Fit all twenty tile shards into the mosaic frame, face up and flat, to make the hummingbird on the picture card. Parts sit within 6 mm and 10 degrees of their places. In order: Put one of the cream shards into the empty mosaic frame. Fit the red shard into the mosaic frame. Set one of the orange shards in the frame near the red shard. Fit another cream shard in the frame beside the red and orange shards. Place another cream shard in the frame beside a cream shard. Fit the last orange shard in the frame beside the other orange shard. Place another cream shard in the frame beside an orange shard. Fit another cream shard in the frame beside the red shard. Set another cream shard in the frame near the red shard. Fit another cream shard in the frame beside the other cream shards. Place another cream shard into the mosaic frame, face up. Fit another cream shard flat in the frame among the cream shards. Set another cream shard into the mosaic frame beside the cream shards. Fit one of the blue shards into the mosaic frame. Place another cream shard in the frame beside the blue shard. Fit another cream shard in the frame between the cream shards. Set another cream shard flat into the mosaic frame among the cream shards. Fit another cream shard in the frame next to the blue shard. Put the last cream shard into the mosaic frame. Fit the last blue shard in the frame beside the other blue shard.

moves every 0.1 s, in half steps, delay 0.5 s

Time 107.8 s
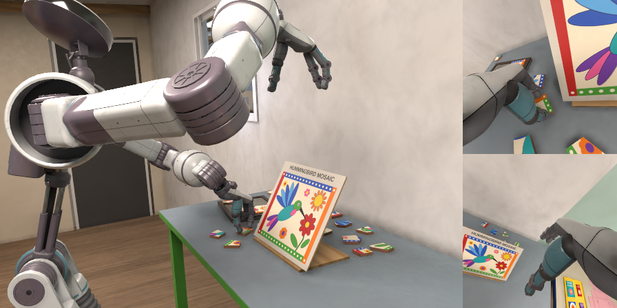C510 R543503511500600500597500524119t521486652i530630654m506630655e489507411 L504631600507600493434500425020t522471654i523414655m508446593e417571678

Lt501485496i502516497m500500496
Lt502480494i503519495
Lm500500496
L500498500m500500496
L500488500m500500496
L501476502t501483496i502515496m500500496e508486504
L501468502t501488498i501509498m500500496e509482505
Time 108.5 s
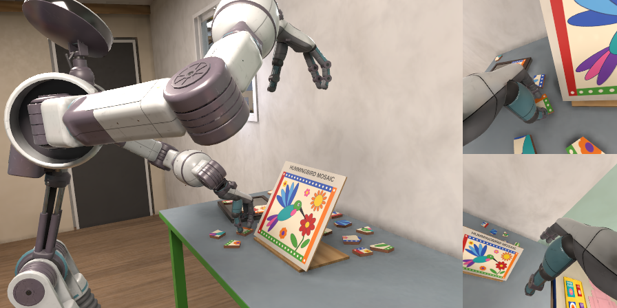C510 R543502511500600500597500524119t521486652i530630654m506630655e489507411 L504631600508599494434500424016t522468654i523418655m508446590e417571678

L500470500t500490498i500507498m500500496
L499476498m500500496
Li501508498m500499497
L501496502
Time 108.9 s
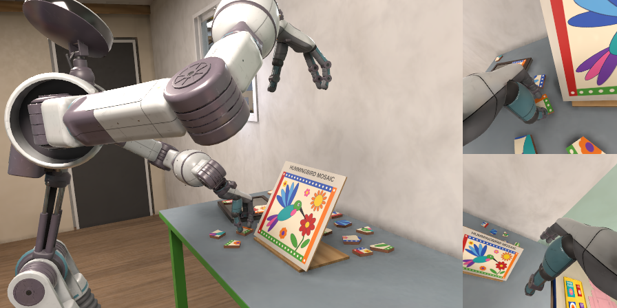C510 R544503511500600500597500524119t521486652i530630654m506630655e489507411 L504630600508600494434500425015t522467653i523417655m509446586e417571678

L501500502
hold
L500498500
L498490501500504500500
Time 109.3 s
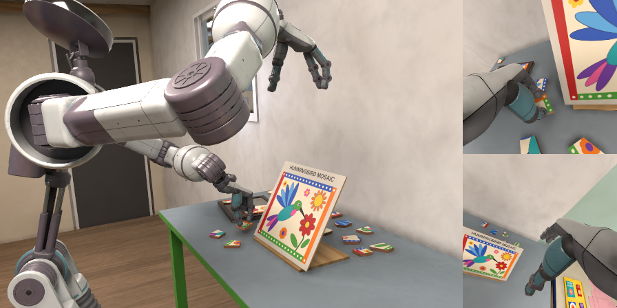C510 R543502511500600500597500524119t521486652i530630654m506630655e489507411 L504624600508599494434500425015t521467653i523417655m509446581e418568679

L499480506500510500500
L498470517500524500500
L496466527499538498500
L492474535496550498500t501490498i501509498e430436560
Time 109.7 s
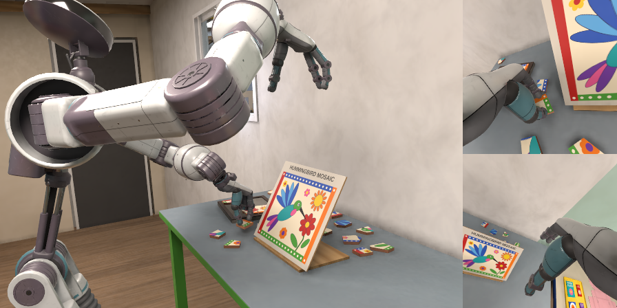C510 R544503512500600500597500524119t521486652i530630654m506630655e489507411 L504624600508600494434500424016t521467653i523417655m509445579e418568679

L493486539496558498500t501488497i501511497e417432560
L493494542496562498500t502486497i502513497e414436552
L496498542494564499500t501484496i502515496e417440544
L496500542493564501500t502482495i503517495e427444536
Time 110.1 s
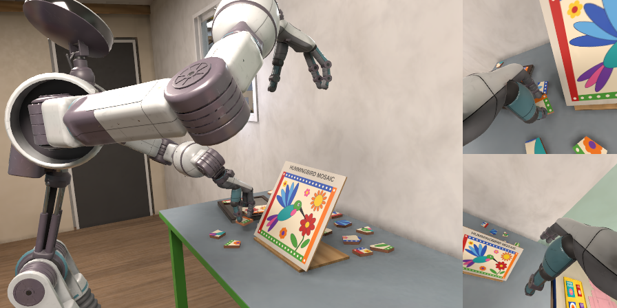C510 R544503511500600500597500524119t521486652i530630654m506630655e489507411 L504620601507600493428500431016t521467653i523417655m509445579e416564683

L496498542493562498500t502481495i503519495e437450528
L494500541493560498500e451454522
L496500539494558499500e471458516
L500498538496554501500e488458510
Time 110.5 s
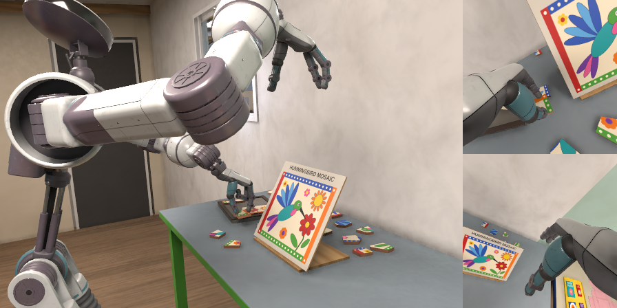C510 R543502512500600500597500524119t521486652i530630654m506630655e489507411 L503616610503599490405500470016t521466653i523417655m509445579e397548696

L501498536496550501500e497468505
L499496534496550501500
L497502534494550502500
L499502534496552501500
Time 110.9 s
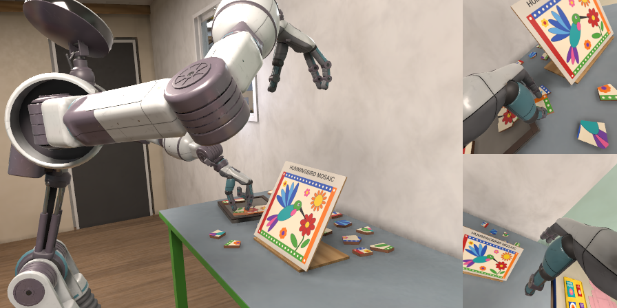C510 R543503511500600500597500524119t521486652i530630654m506630655e489507411 L501616619497599487401499515015t521467653i524417655m509445579e387539701

L499500537497556503500
L497500538498560504500
L497500538498562504500
L498504535498560504500e551512487
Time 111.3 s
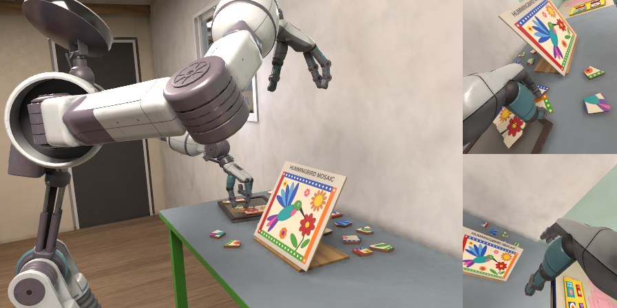C510 R543502511500600500597500524119t521486652i530630654m506630655e488507411 L501616625492599488412499547015t521467654i524417655m509445579e387534701

L497510531498552504500e550510485
L497514525498544504500e545512486
L500518518500530503500
L498524510503518503500
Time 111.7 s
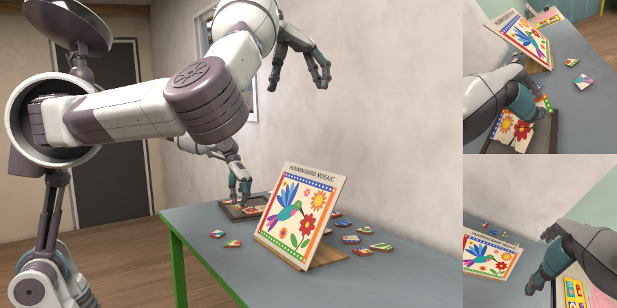C510 R543502512500600500597500524119t521486652i530630654m506630655e488507411 L500616633487599490438499578015t521467654i524417655m509445579e391536700

L501520504
L498514501t502483495i502516495
L498510501t501488497i500510497m500499499
Lt501491498i500508498
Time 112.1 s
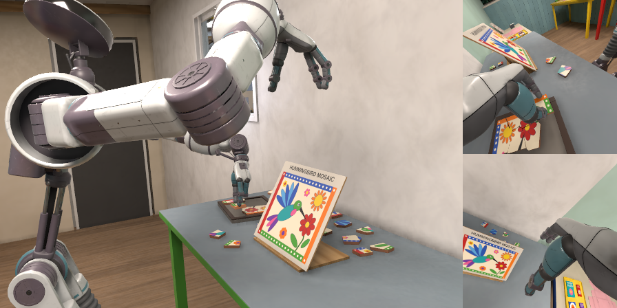C510 R544502511500600500597500524119t521486652i530630654m506630655e489507411 L499617640483598495472500596015t521467654i524417655m509445579e400539698

hold
hold
hold
L500506497500498503500
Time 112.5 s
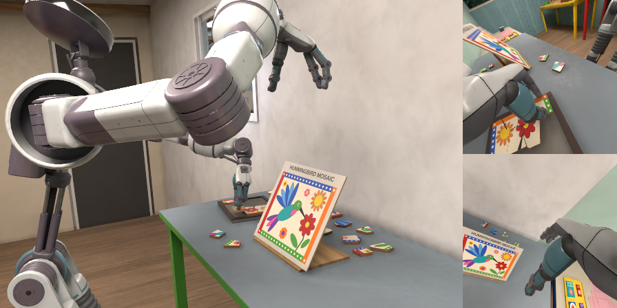C510 R543502511500600500597500524119t521486652i530630654m506630655e489507411 L499622642481598497479499598015t521467653i524417655m509445579e403541696

L501512494
L502514496500498503500
L502512499
L503508500
L504506502
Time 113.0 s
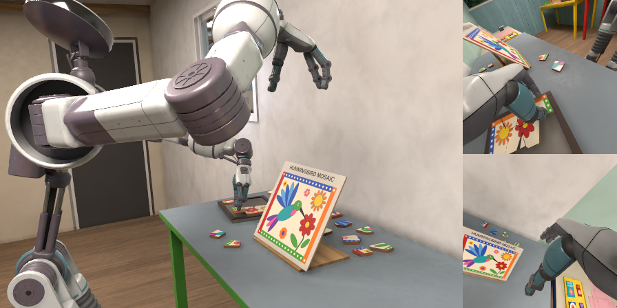C510 R543502511500600500597500524119t521486652i530630654m506630655e489507411 L499622642481598497479499598016t521467653i523416655m509444578e403541696

L504504502
L500508500
L500508500
L500506500
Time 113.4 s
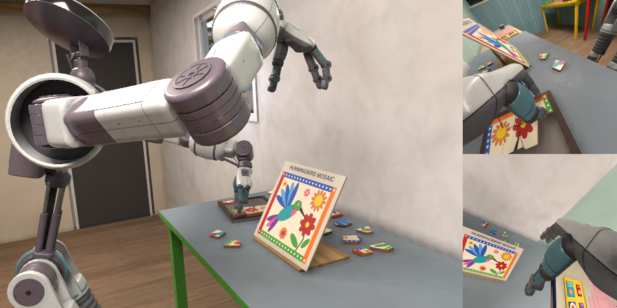C510 R544503511500600500597500524119t521486652i530630654m506630655e489507411 L499625641479598497478498597016t521467653i523416655m509444578e404543695

hold
hold
hold
L500502500t501493498i501507498m500501502
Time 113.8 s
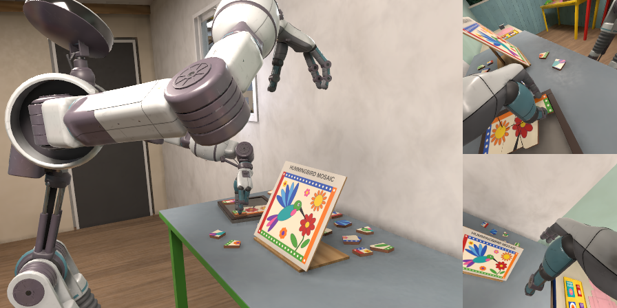C510 R543502511500600500597500524119t521486652i530630654m506630655e489507411 L499626641479598497478499597016t521467653i523416655m509444578e405543695

Lt500498499i500502499m500501506
Lt500504500i499497500m500500509
Lt500506500i499495500m500501512
L500494500
L499490498
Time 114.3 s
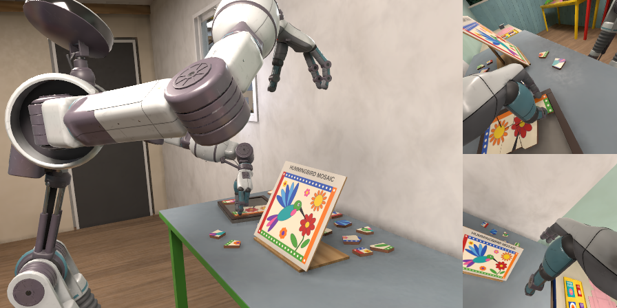C510 R543502511500600500597500524119t521486652i530630654m506630655e489507411 L499627641479598497478498597016t521467653i523416655m509444578e405543695

L500484500
L500482500m500500501
L500486500
hold
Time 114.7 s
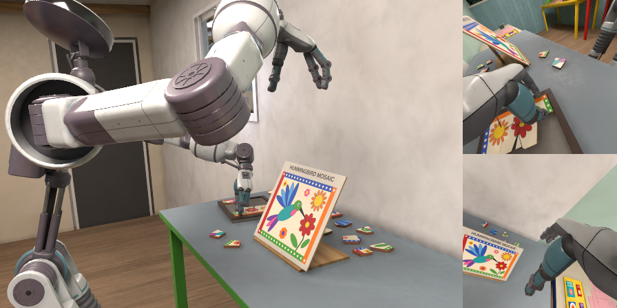C510 R543503511500600500597500524119t521486652i530630654m506630655e489507411 L499627641479598497478498597022t521472653i522412655m509446591e405543695

hold
hold
L497492493500498500500t500497500i500503500
L489482480500492500500i500502500
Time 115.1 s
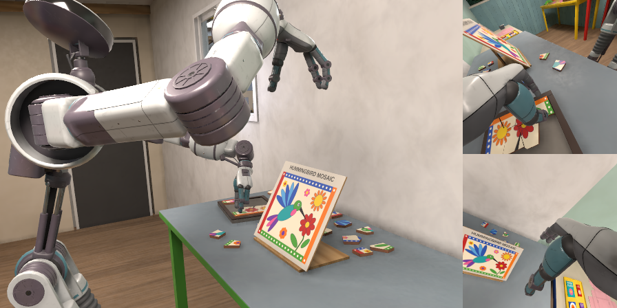C510 R543502511500600500597500524119t521486652i530630654m506630655e489507411 L499624641479598497478498597024t521473653i522411655m509446593e404543695

L476474455500478497500t501491499i501508499m500500497e461478516
L462472428501466494500t500499500i500501500m500499500e441472522
L449480405502454493500t501495499i501505499m500500499
L441492393502448493500t500503501i500498501m500500502
L445498398502452493500
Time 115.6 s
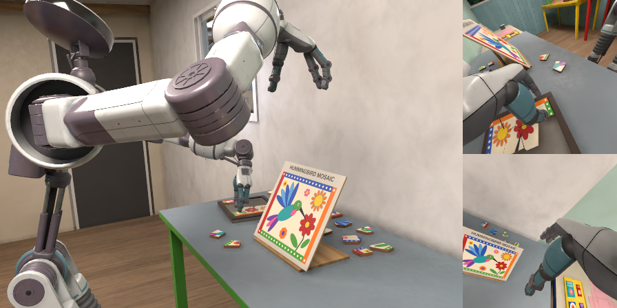C510 R544503512500600500597500524119t521486652i530630654m506630655e489507411 L499623640479598496476498597022t521471653i522412655m509446593e404542696

L453500407501458492500
L458506416502462493500t500501500
L458512420501464494500
L466518432501470494500
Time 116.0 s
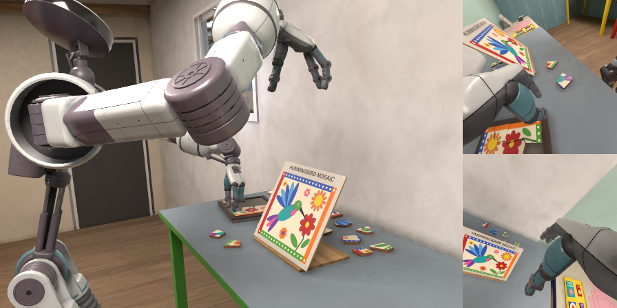C510 R543503511500600500597500524119t521486652i530630654m506630655e489507411 L489618621485599493447497585015t522466653i523417654m509446592e391537700

L476524455500480497500
L487524474500488497500
L497520490
L499514498
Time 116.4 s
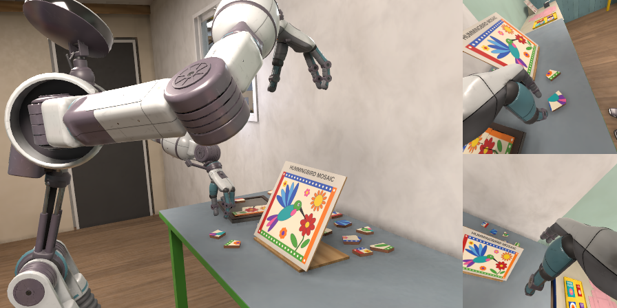C510 R543503511500600500597500524119t521486652i530630654m506630655e489507411 L482619604491599492427498568019t521469654i523414655m509446593e386536701

hold
hold
hold
hold
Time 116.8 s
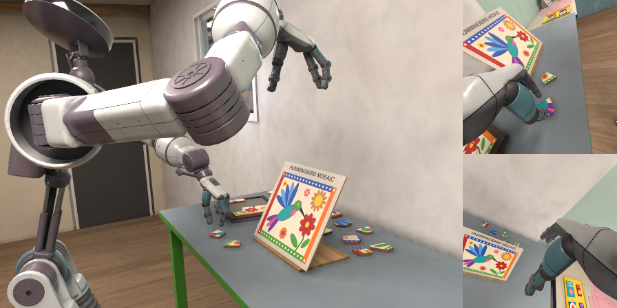C510 R543503511500600500597500524119t521486652i530630654m506630655e489507411 L477624596494599492418500557019t521469653i523414655m509446593e386542700

hold
L504510499e509498498
L506522501
L506528501501502502500
L503528500
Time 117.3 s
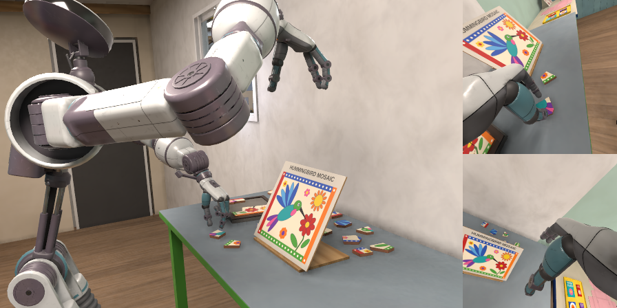C510 R543502511500600500597500524119t521486652i530630654m506630655e489507411 L477625596494599492418500557019t521469653i523414655m509446593e386543700

L502520499500500500500
L500512500
hold
L500502500
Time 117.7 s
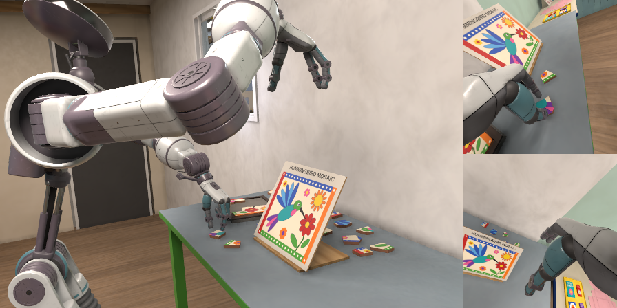C510 R543503511500600500597500524119t521486652i530630654m506630655e489507411 L478629596494599492418500558019t521469653i523414655m509446593e388543699

hold
hold
Lt500498500i500503500
Lt500495500i500506500
